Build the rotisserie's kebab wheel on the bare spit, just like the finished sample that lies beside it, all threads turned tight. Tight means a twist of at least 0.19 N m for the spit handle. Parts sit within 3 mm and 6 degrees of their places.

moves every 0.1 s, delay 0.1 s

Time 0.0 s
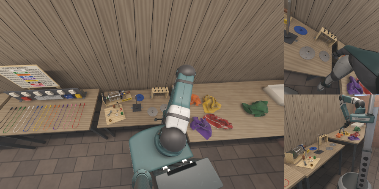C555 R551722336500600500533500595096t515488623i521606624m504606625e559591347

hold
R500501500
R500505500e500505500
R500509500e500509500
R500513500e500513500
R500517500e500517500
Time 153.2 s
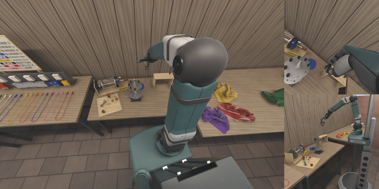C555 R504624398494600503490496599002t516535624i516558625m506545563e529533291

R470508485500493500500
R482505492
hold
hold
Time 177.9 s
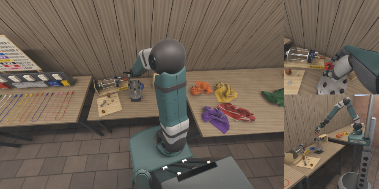C555 R471647398459591505510499599014t515526624i515567625m507544564e516541308

R530502512500506500500
R518504507
R507502503500501500500
R502500501
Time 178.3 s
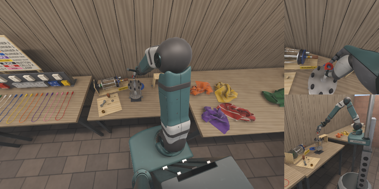C555 R481647402460591507518500598014t515526624i515567625m507544564e520540308

hold
hold
hold
R501500500500500500500
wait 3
R500506500
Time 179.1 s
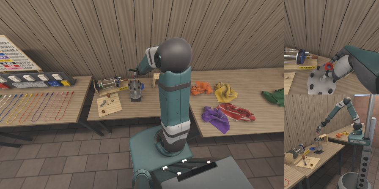C555 R482647402460591507518500598014t515526624i515567625m507544564e520540308

R499513499
R499516499500499500500
R500516500
R500515500
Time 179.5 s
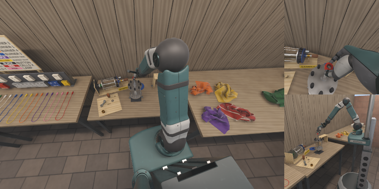C555 R482652402460592507518500598014t515526624i515567625m507544564e519542311

R500515500500500500500
R500517500
R500521500
R500523500
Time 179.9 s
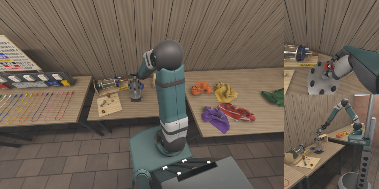C555 R481659402461592507517500598014t515526624i515567625m507544564e518545315

R500523500
R501519500
R501513500
R500506500
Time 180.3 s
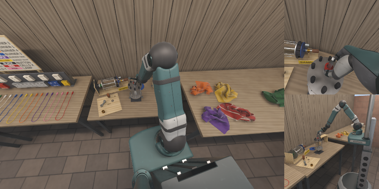C555 R482669402461592507517500598014t515526624i515567625m507544564e516549321

hold
hold
Rt500504499i501495499
Rt500501500i500498500
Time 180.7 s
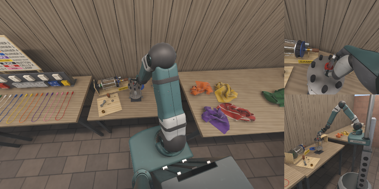C555 R481670402461592507517500598014t515526624i515567625m507544564e515550322

Rt500499500i500501500
Rt500497500i500503500
Rt500495500i500505500
Rt500495500i500506500m500499504
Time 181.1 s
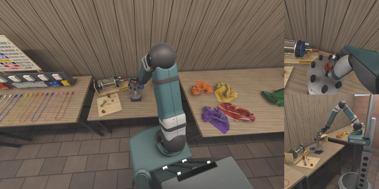C555 R481670402461592507517500598017t515525624i515569626m507544564e516550322

Ri500504500m500500506
Ri500501500m500499507
Rm500500506
hold
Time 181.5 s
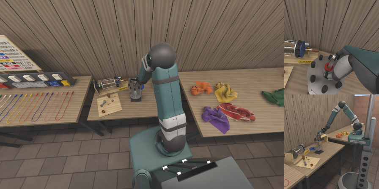C555 R481670402461592507517500598024t515520624i515574626m507543570e516550322

hold
R505489499500501500500
R511478498500502500500t500499500i500502500
R523475498498503499500
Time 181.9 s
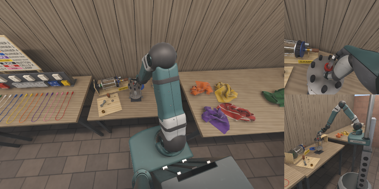C555 R482668401461592507518500598024t515520624i515574626m507543574e516549321

R533478500497504497500
R542489507495506496500
R546501515494507496500
R541515525494506496500
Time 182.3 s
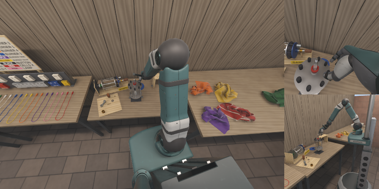C555 R496660402464593506525503597026t515519624i515576626m507543574e523544315

R533526531494504496500
R522534535494501496500
R513539536494499497500
R504542535495497497500
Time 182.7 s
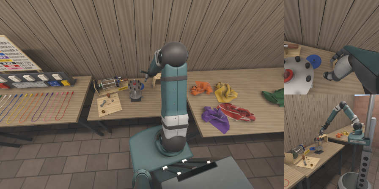C555 R509670414469595499531511595026t515519624i515576626m507543574e526553327

R498543534495496497500
R493543532495495497500
R491543531495495497500
R490544530495495498500
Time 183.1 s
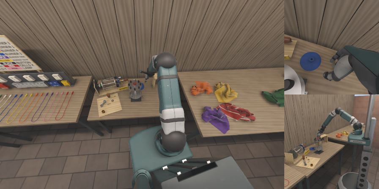C555 R509689429474596488526519595026t515519624i515576626m507543574e525572343

R490543529495495498500
R492537524496496498500
R494528517498497499500
R496515509
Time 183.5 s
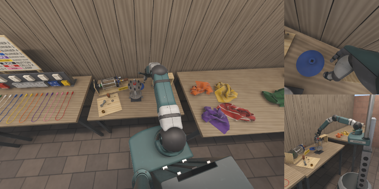C555 R506707440479595478520526594026t515519624i515576626m507543574e523598353

hold
hold
R500500500500500500500
hold
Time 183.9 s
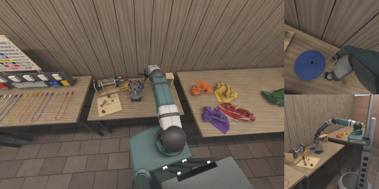C555 R505710443480595477519527594026t515519624i515576626m507543574e522604354

hold
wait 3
R499500499
hold
hold
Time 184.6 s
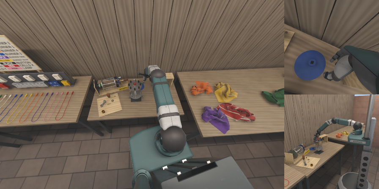C555 R505710443480595477519527594026t515519624i515576626m507543574e522604354

hold
R493507502500499500500
R486514503500498500500
R481521504500497500500
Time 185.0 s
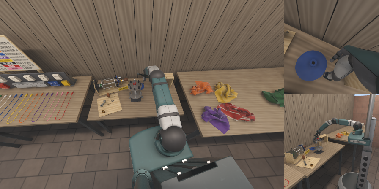C555 R502713443480595477518527595026t515519624i515576626m507543574e521605354

R479522504500497500500i500499500
R482520502500497500500t501505499i501495499
R485516501501498500500t501503500i500496500
R487513500501498500500t500503500i500496500
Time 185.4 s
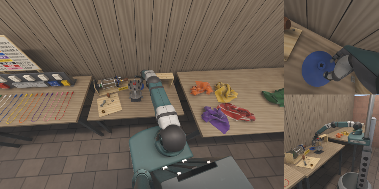C555 R495721444481595476514527595022t515521624i516573625m507543574e518618354

R489511499t500498500i499501500
R492508499500499500500t500500501i499500500
R494506499
R496503499
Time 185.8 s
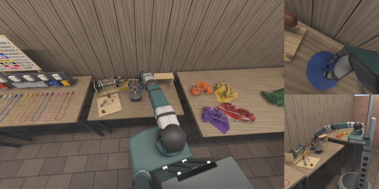C555 R490726444482595475512527596021t515521624i515572625m507543574e516625353

hold
Ri501500500
Rt500507499i501495500
Ri500495500
Ri500495500
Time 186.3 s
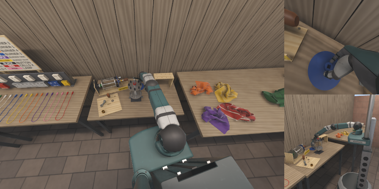C555 R490726444481595476512527596019t515523625i515570625m507543574e515626353

R500501500t500501500i500498500
Rt501504499i501495499m500500499
Rt501506498i501494498m500500497
Rt501508498i501493498
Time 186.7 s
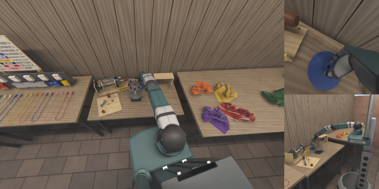C555 R490726444481595476512527596014t515526624i515568626m507543573e515626353

Rt500507499m500500497
Rm500500497
Rm500500497
hold
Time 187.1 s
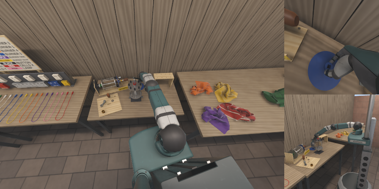C555 R490726444481595475512527596014t515527624i516567625m507544569e515626353

R501500500m500500497
R507501502501504501500
R514501504501509503500
R519500505501511504500m500501498
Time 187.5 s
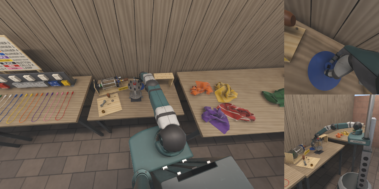C555 R492726445479595477515527595014t516527624i516567625m507544566e516626353

R522501505501512504500
R523501506502513504500
R523501506502513504500
R522501505501512504500
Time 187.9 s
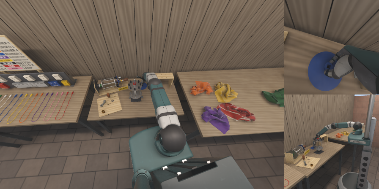C555 R500726447469594484531526591014t516527624i516567625m507545564e520623354

R518501504501510504500t500505499i500495499
R512501503501506502500t500502500i500498500
Rt500499500i500501500
Rt500497500i501504500
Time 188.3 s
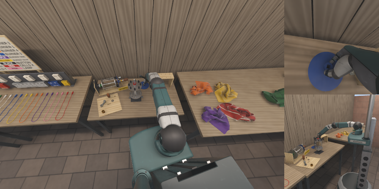C555 R506726449463592489541527587015t516526625i515567625m507545564e524622355

Rt499496500i500506500
Rt499494499i499508500m500499504
Ri499509501m500500506
Rt500498500i499509501m500500506
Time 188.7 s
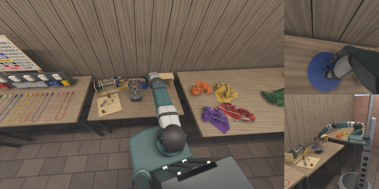C555 R506726449464592489541527587022t515520624i516570625m507544566e524622355

R500501500501500500500i499509501m500500506
R499501499505499500500i499509501
R499502498509499500500
R499502498514499501500i499507501
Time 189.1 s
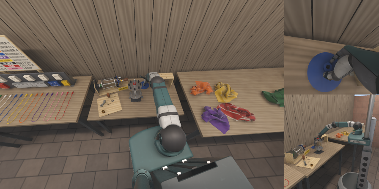C555 R506726449463593494541522589025t515519625i515575625m507544573e524619355

R499502497516498501500i499505500
R499501497514498500500
R499500498511499500500i500500499
Ri501495500
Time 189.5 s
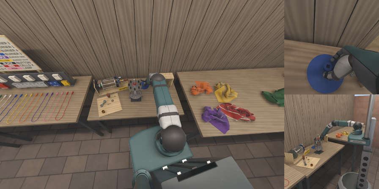C555 R506726448463592513538503592028t515519625i514581626m507544574e524613355

R499500500502500500500i501494500
hold
Ri500497500
hold
R499501499
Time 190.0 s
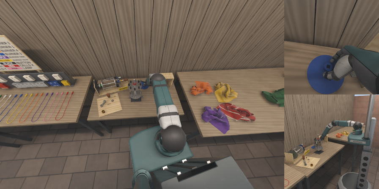C555 R506726448462591516538500592025t515519625i515574625m507544574e524613355

R498501499t500505500i500495500
R498501499
R499500500500500500500t500505500i500495500
Rt500505500i500495500
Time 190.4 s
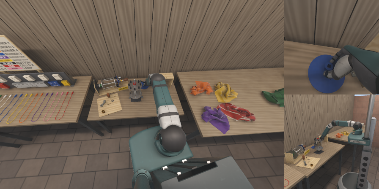C555 R506727448462591516538500592019t516523625i515570625m507544574e523613355

R500500500t500505500i500495500
Rt499502500i500499500
Rt500504499i501496499
Rt500507498i501492498m500500498
Rt500510497i501489497m500500497
Ri501489497m500500497
Rt501511497i502488497m500500497
Rm500500497
Rm500500497
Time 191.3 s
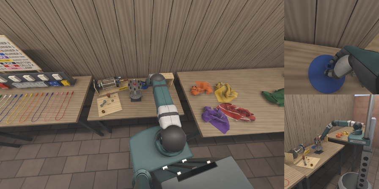C555 R505727448462591516538500592014t515527624i515567625m507544570e523613355

R500498500
R500488500m500500497
R499477502
R498465506m500500497
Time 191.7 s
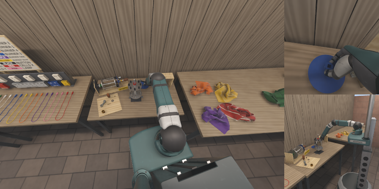C555 R506724448462591516538500592014t516527624i516567625m507544566e523611355

R496457510499499500500
R493450509m500501498
R490447505500498499500
R488446499500497499500
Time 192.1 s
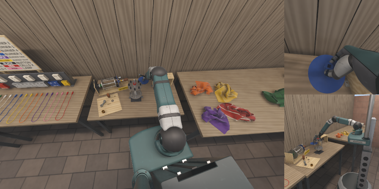C555 R503704451462591515537500593014t516527624i516567625m507545563e523599353

R486447494499497499500
R485448490499497500500
R484448486500497500500
R484450483500496499500
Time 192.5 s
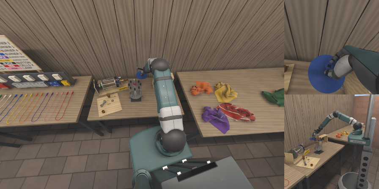C555 R497681448462592513533500594014t516527624i516567625m507545563e521580347

R484451480499496499500
R484452478499496500500
R484453475499496500500
R485455471499496499500
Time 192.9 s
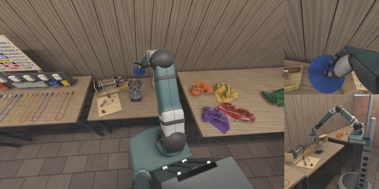C555 R491660439463592511528499596014t515527624i516567625m507545563e520563336

R485459466499496499500
R485465461499496500500
R486473455499495499500
R488489451499495499500
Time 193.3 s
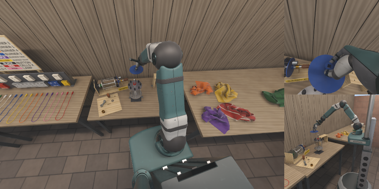C555 R485643424463592508522500598014t515527624i516567625m507545563e520548321

R491503451499495499500
R493510459499496500500
R495511469500497500500
R497508483
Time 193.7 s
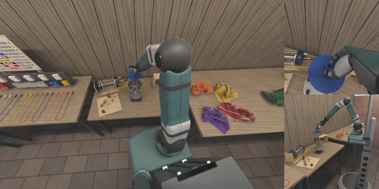C555 R482644404463593506515500599014t515527624i516567625m507545563e521540309

hold
R499501499499500500500t502511498i501489497
hold
hold
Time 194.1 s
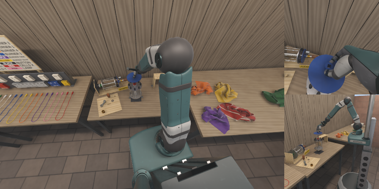C555 R482646401463593506514500599014t516527624i516567625m507545563e521540307

R500505499499502502500
R500511499500504504500
R499513499500503503500
R500513499
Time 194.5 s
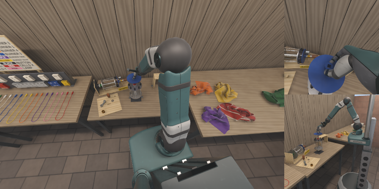C555 R482649401460592507518501598014t516527625i515567625m507545563e520540308

R500514500
R500514500
R500515500
R500516500
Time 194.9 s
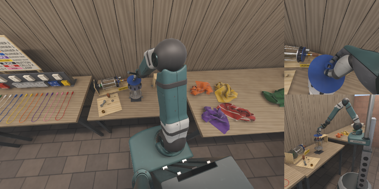C555 R481655401460591506518501598014t516527624i515567625m507545563e519543312

R500518499
R500520499
R500517499
R500512499
